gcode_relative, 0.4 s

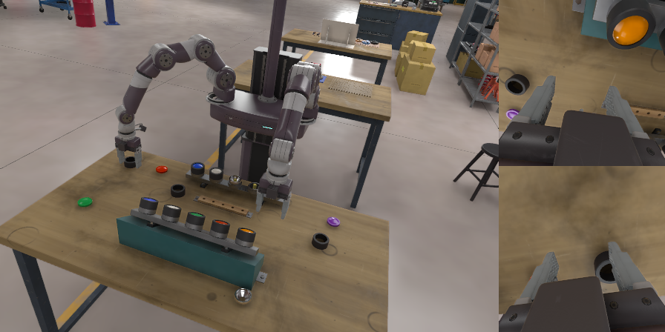R 382 -458 909, 0 1 -100, 0 -100 -1, 74. L 569 224 1032, 1 0 -100, 0 -100 0, 74. Base. Camera 1459 392 1752, -82 -24 -53, -34 94 10

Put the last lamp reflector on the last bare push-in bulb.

T1 G91 G1 X2.4 Y-18.0 Z-2.8
T2 G91 G1 X0.1 Y-0.4 Z0.1 A0.1 B0.0 C0.0 S73.6
